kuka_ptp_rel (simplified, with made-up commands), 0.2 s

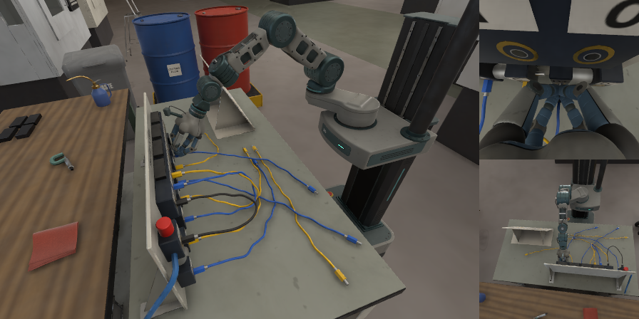R joints 60 -65 45 83 0 17 135, 748 -91 97, 57 5 -82, -52 -75 -41, 5, tips 0 -9 157, 7 0 157, 0 15 159, -13 0 159. Torso joints 584. Base. Camera 693 653 632, -18 -74 -65, -96 28 -6

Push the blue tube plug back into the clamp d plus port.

PTP_REL {A1 -0.10, A2 0.06, A3 0.07, A4 -0.09, A5 0.02, A6 0.04, A7 0.02}
GRIP(0.5)
